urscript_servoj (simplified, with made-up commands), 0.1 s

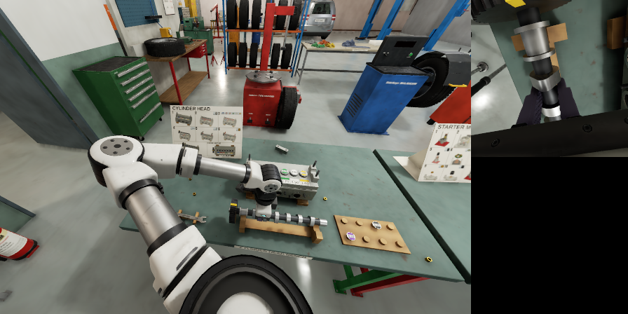R joints -60 103 103 141 91 71 10, 545 -42 898, 0 0 -100, 100 0 0, 22. Torso joints 682. Base. Camera 253 11 1477, 71 10 -69, 14 -99 0
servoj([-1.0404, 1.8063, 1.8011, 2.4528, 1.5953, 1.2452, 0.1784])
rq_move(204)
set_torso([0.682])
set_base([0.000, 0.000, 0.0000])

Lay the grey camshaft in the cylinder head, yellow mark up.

servoj([-1.0587, 1.8441, 1.7041, 2.4238, 1.4888, 1.2773, 0.2334])
rq_move(254)
